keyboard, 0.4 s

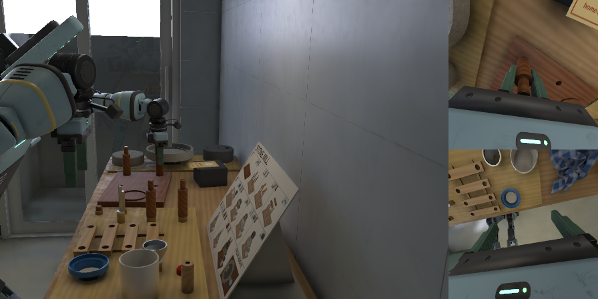R -299 280 883, -1 100 -1, 13 -1 -99, 110. L -244 476 1686, 1 100 1, 35 0 -94, 29. Base. Camera 1358, 1 24 97, 100 -3 0

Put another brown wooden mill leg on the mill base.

L> r2 w1 z21
